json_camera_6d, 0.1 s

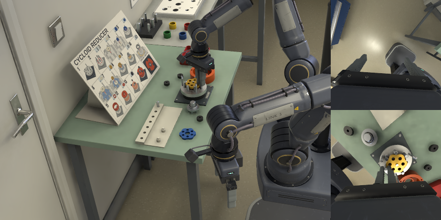R 139 -110 1952, 9 79 61, -66 -41 63, 9. L 159 206 1330, 9 79 61, -19 -59 79, 110. Base. Camera 1186, -9 -79 -61
{"right": {"position": [0.139, -0.110, 1.952], "rotation": [-0.742, 0.457, -0.490, -0.665, -0.409, 0.625], "gripper": 0.009}, "left": {"position": [0.159, 0.206, 1.330], "rotation": [-0.978, 0.186, -0.094, -0.187, -0.589, 0.786], "gripper": 0.110}, "base": [0.000, 0.000, 0.000]}

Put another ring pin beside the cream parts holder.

{"right": {"position": [0.139, -0.112, 1.950], "rotation": [-0.742, 0.455, -0.491, -0.665, -0.407, 0.627], "gripper": 0.000}, "left": {"position": [0.159, 0.206, 1.330], "rotation": [-0.978, 0.186, -0.094, -0.187, -0.589, 0.786], "gripper": 0.110}, "base": [0.000, 0.000, 0.000]}
